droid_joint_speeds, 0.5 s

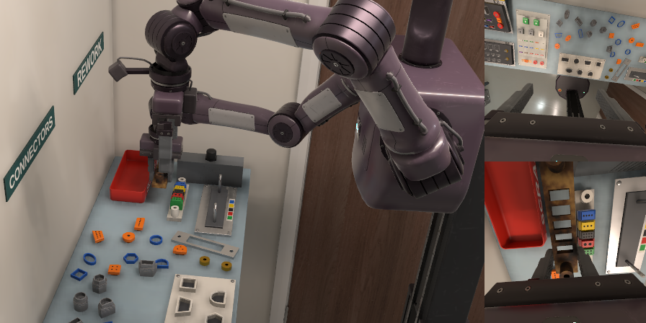R joints 34 17 21 51 -38 -87 -76, 575 -433 96, 0 0 -100, -100 5 0, 39. L joints 147 19 -133 89 -75 53 145, 507 153 522, 0 0 -100, 0 -100 0, 110. Torso joints 928. Base. Camera 418 1234 1138, -3 -86 -51, -100 -1 7

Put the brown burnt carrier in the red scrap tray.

[0.02, 0.01, -0.02, -0.03, 0.01, 0.01, 0.00, 1.00, -0.01, -0.01, -0.01, -0.02, 0.00, 0.01, -0.01, 0.00, 0.000, 0.111, -0.066, 0.001]
